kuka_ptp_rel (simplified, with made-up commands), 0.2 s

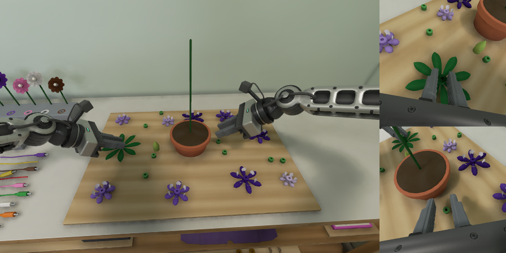R joints 89 60 -112 95 -50 29 -57, 514 -193 69, 35 66 -67, 88 -47 0, 27. L joints 86 43 -115 81 -39 26 -65, 555 126 34, 30 -67 -67, -91 -41 0, 17. Torso joints 341. Base. Head -11 42. Camera 122 -16 460, 73 -14 -67, -19 -98 0

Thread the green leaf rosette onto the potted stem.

L: PTP_REL {A1 -0.11, A2 0.09, A3 0.15, A4 -0.10, A5 0.04, A6 0.16, A7 -0.19}
L: GRIP(14.3)
